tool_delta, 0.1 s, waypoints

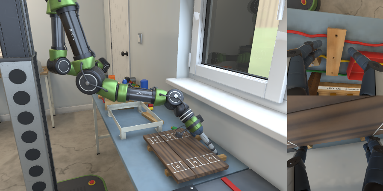R 263 467 782, 53 82 22, -31 -5 95, 126, tips 0 -75 146, 12 74 147, -12 74 147. L -312 462 1510, 0 100 0, -36 0 93, 58, tips 0 38 146, 12 -37 147, -12 -37 147. Base. Camera 511, 0 31 95, 100 0 0

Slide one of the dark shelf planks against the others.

R506499496500500500500i500500500m500500500 L500500500500500499499t500500500i500500500m500500500 B499500500
